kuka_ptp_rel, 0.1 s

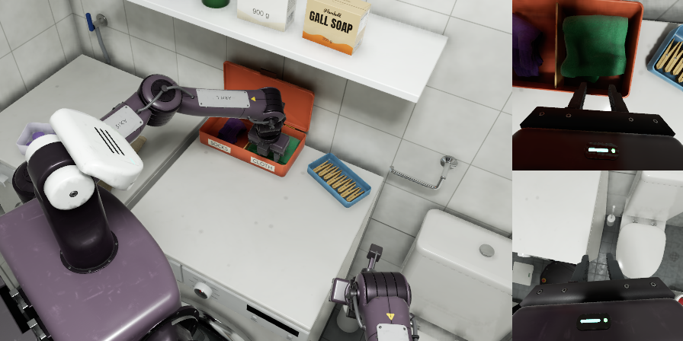R joints 107 72 -111 121 -57 -3 -77, 482 -226 161, 35 27 -90, 58 -81 -2, 32. L joints 93 19 -121 47 -61 6 -35, 695 265 68, 25 16 -96, 37 -93 -6, 41. Torso joints 774. Base. Camera -32 -420 1118, 47 47 -75, 75 -66 5

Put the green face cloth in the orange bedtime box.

R: PTP_REL {A1 0.00, A2 0.06, A3 0.00, A4 0.02, A5 0.01, A6 0.00, A7 -0.04}
L: PTP_REL {A1 -1.24, A2 -0.89, A3 -0.35, A4 -1.89, A5 0.91, A6 0.12, A7 -0.34}
L: GRIP(36.3)
